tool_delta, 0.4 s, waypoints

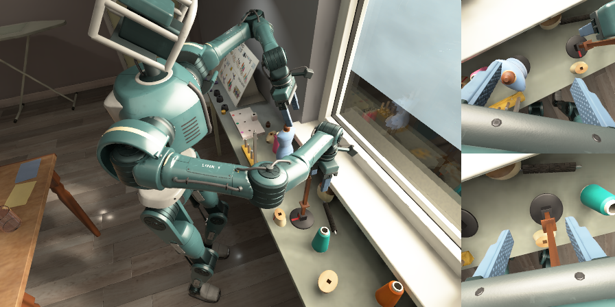R 248 733 585, 1 100 -1, 22 -1 -97, 68. L 173 579 756, 32 94 -12, -37 0 -93, 90. Base. Camera 941, -5 71 71, 100 8 0

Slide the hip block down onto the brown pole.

R527448552497524497536 L502490493 B500500500
